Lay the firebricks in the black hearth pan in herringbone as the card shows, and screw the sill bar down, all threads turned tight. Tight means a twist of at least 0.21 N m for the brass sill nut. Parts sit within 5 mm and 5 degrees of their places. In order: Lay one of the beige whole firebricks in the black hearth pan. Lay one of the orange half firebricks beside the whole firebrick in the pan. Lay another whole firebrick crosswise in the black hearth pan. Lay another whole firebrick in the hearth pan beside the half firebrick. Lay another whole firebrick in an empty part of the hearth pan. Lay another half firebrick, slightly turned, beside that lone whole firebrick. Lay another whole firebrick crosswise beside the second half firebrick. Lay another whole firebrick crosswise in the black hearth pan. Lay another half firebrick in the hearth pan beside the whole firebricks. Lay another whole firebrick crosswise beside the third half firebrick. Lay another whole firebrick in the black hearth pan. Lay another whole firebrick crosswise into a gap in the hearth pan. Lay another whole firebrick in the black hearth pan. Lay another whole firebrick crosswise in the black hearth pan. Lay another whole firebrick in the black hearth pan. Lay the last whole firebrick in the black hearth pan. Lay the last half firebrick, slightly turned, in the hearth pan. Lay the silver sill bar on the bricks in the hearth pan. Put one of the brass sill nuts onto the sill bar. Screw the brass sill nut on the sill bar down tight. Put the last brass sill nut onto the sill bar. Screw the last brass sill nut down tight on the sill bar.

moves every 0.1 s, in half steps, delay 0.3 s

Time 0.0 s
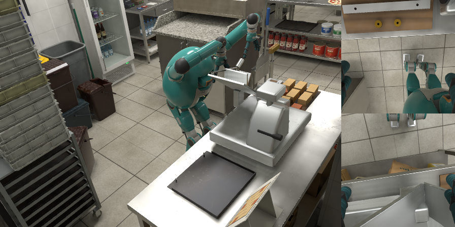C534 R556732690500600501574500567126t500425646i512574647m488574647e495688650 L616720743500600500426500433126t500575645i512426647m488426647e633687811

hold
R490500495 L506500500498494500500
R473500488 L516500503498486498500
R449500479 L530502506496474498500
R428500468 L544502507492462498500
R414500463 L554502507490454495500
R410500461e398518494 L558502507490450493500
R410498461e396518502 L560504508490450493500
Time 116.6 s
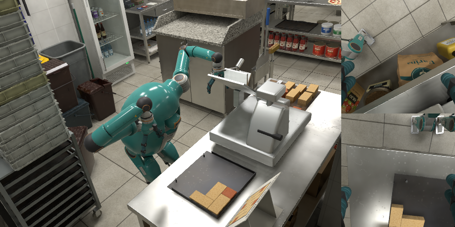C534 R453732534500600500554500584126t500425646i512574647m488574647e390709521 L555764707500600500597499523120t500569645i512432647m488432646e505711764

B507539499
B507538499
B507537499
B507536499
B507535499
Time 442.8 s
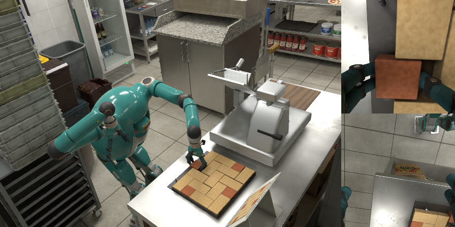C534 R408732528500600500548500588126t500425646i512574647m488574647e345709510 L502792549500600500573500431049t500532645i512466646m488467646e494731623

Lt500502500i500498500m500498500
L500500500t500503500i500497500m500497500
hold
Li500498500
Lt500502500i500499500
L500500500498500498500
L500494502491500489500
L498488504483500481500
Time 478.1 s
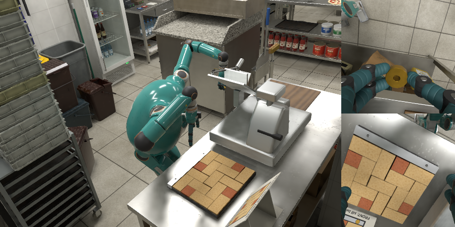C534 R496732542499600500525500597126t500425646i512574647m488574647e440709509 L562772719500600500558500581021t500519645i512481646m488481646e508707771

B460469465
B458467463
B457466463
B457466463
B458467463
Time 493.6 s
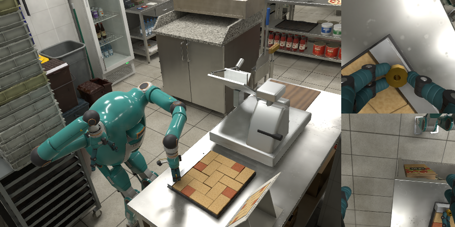C534 R393732514500600500555500584126t500425646i512574647m488574647e329709500 L473785526500600500496500600022t500520645i512481646m488481646e483729600

L498500500500390500500t500503500i500497500m500496500
L498500498500388500500t500503500m500497500
L498500498500386500500
L498500498500386498500i500499500
L500500500500388498500i500499500e500506500
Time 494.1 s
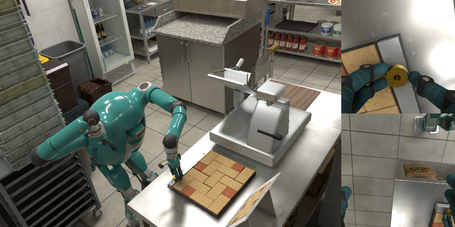C534 R393732514500600500555500584126t500425646i512574647m488574647e329709500 L472785526500600500435500576029t500523646i512478647m488477646e483729600

L500500500500388500500m500499500
L500500498500386500500
L500498498500386500500
L500500500500388500500
L502500500500388500500
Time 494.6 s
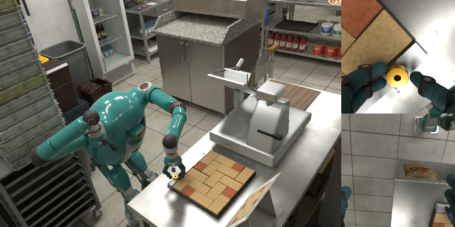C534 R393732514500600500555500584126t500425646i512574647m488574647e329709500 L472785526500600500402500479032t500525646i512476647m488476646e483730599

L502500500500386498500t500501500
L502500498500386498500
L500500498500388500500
L500500500500388500500
L502500500500386500500
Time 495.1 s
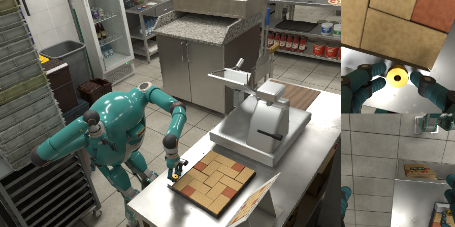C534 R393732514500600500555500584126t500425646i512574647m488574647e329709500 L473785525500600500472500404033t500525646i512476647m488475647e483729599

L502500500500386500500
L502500502500388500500
L502500502500388500500
L500500502500388500500
L500500500500388500500
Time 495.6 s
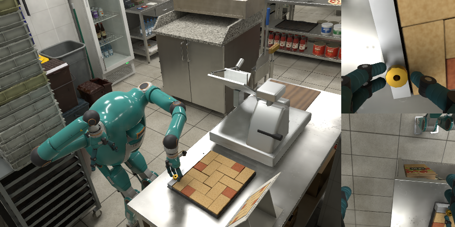C534 R393732514500600500555500584126t500425646i512574647m488574647e329709500 L473785525500600500571500430033t500526646i512476647m488475647e483729599

L500500500500386500500e500506498
L498500502502386500500t500495500i500505500m500504500
L498502502502388500500i500506500m500505500
L500500502500396500500t500495500
L500500500500434500500t500495500i500505500m500505500
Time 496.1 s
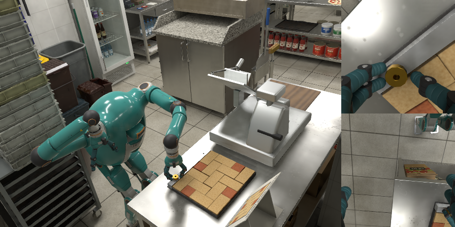C534 R393732514500600501555500584126t500425646i512574647m488574647e329709500 L473785526500600500596500529033t500526646i512476647m488475647e483730600

Lt500498499i500502499m500501499
L500500500t500495498i500505498m500503499
L500500500500500500500t500491496i500507497m500505498
Lt500490496i500508497m500506498
L500498500500508500500
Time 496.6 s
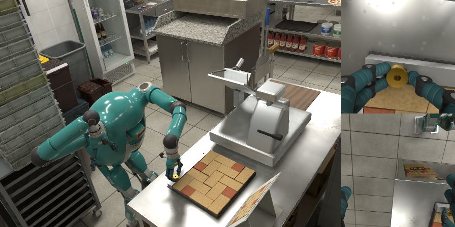C534 R393732514500600500555500584126t500425646i512574647m488574647e329709500 L473785526500600500562500579023t500520645i512481647m488480646e483729600

L502498500500548500500t500494498i500506498m500504499
L502498498500590500500
L502498498500610500500
L502498498498614500500
L500500498498614500500t500493498i500507498m500505499
L500500498500612500500t500492498i500508498
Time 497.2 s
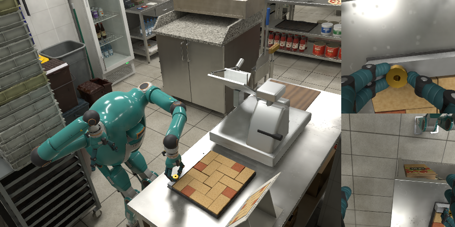C534 R393732514500600500555500584126t500425646i512574647m488574647e329709500 L473785526500600500590500543022t500520645i512481646m488481646e483729599

L500500498500614500500t500491497m500506498
L500500498500614500500i500509497
L500500500500614500500
L500500500500614500500
L500500500500614500500
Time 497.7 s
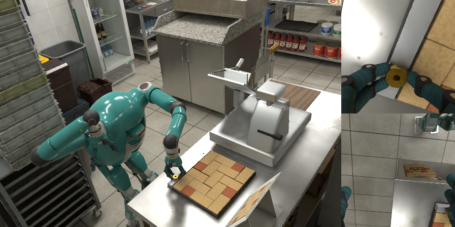C534 R393732514500600500555500584126t500425646i512574647m488574647e329709500 L473785525500600500580500440021t500519645i512481647m488481646e483729599

L498498500500614500500
L500500500500614500500
L500500500500614500500
L500500500500614500500
L500500502500614500500
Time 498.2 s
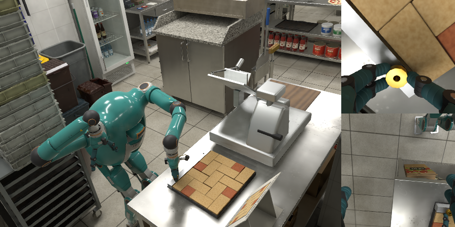C534 R393732514500600501555500584126t500425646i512574647m488574647e329709500 L472785525500600500485500401021t500519645i512482646m488481646e483729599

L500498502500614500500
L500500502500614502500
L500500502500614502500
L502500500500614500500
L502500500500614500500
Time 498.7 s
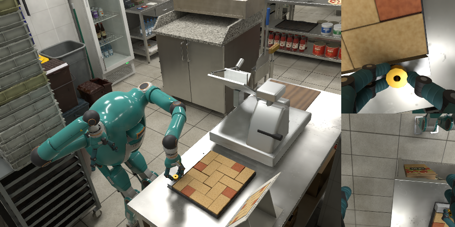C534 R393732514500600501555500584126t500425646i512574647m488574647e329709500 L472785525500600500406500467021t500519645i512482646m488481646e483729599

L502498502500612500500
L502500502500612500500
L502500500500614500500
L502498500500614500500
L502500500500606500500t500493498i500505499m500504499
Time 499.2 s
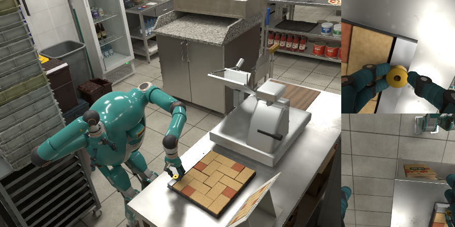C534 R393732514500600501555500584126t500425646i512574647m488574647e329709500 L472785526500600500426500567021t500520645i512482646m488481646e484729600

L502500500500562500500t500498500i500502500m500501500
L502498500500508500500t500501500i500499500m500499500
L500500500500450500500t500502500i500498500m500498500
L500500500500408500500t500503500i500497500m500497500
L498500500500390500500t500503500i500497500m500497500
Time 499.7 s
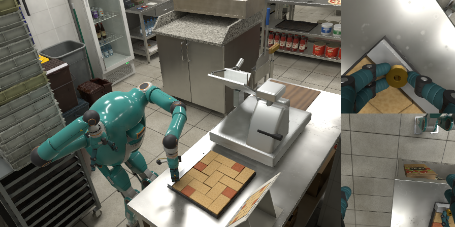C534 R393732514500600500555500584126t500425646i512574647m488574647e329709500 L472785526500600500497500600022t500520645i512481647m488481646e484729600

L498500498500388500500
L498500498500388500500
L498500500500386500500t500501500i500498500m500499500
L498500500500386500500
L500500498500388500500t500501500m500499501e498506498
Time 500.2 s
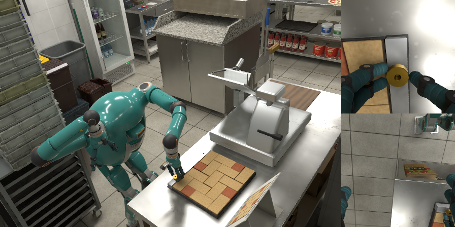C534 R393732514500600500555500584126t500425646i512574647m488574647e329709500 L473785526500600500420500561030t500524646i512477647m488478646e483729599

L500500498500388500500
L500500498500386500500m500499500
L500500500500386498500
L500500500500388498500
L502500498500388500500
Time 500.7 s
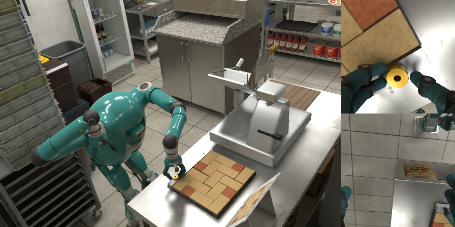C534 R393732514500600500555500584126t500425646i512574647m488574647e329709500 L472785525500600500409500459032t500525646i512476647m488476647e483730599

L502500498500388500500
L502500500500386500500
L502500500500386500500
L502500500500388500500
L500500500500388500500
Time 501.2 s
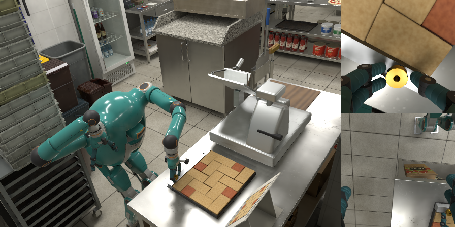C534 R393732514500600500555500584126t500425646i512574647m488574647e329709500 L473785525500600500493500400033t500525646i512476647m488476646e483729599

L500500502500388500500
L500500502500386500500e502506500
L500500502500386500500
L500500502502388500500
L500500500502388500500
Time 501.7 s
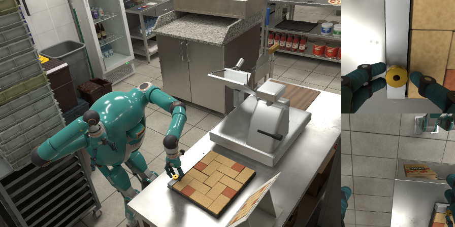C534 R393732514500600500555500584126t500425646i512574647m488574647e329709500 L473785525500600500584500446033t500525646i512476647m488476646e483729600

L500500500500386500500t500495500i500505500m500504500
L500500502500386498500i500506500
L500500502500396500500t500495500m500505500
L498500500500436500500t500495500i500505500m500505500
L500500500500476500500t500498499i500502499m500501500
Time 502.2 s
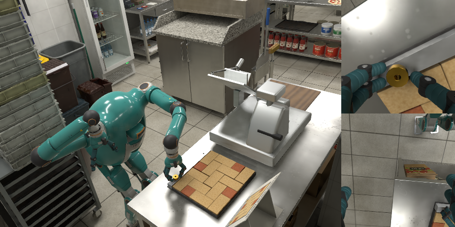C534 R393732514500600501555500584126t500425646i512574647m488574647e329709500 L473785526500600500587500549029t500523646i512478647m488477646e483729600

Lt500495498i500504498m500502499
Lt500491496i500507497m500504498
L502500500500508500500t500490496i500508497m500506498
L502500500500548500500
L502500498500592500500t500494498i500506498m500503499
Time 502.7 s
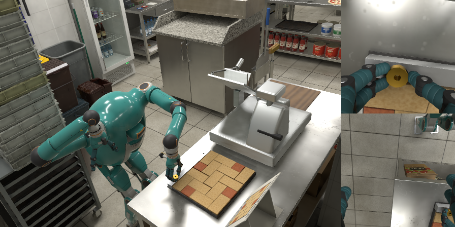C534 R393732514500600500555500584126t500425646i512574647m488574647e329709500 L473785526500600500561500579023t500520645i512481647m488480646e483729600

L502500498500612500500
L500500498500614500500m500504499
L500500498500614500500t500493498i500507498m500505499
L500500498500614500500t500492498i500508498
L500500498500614500500t500491497m500506498
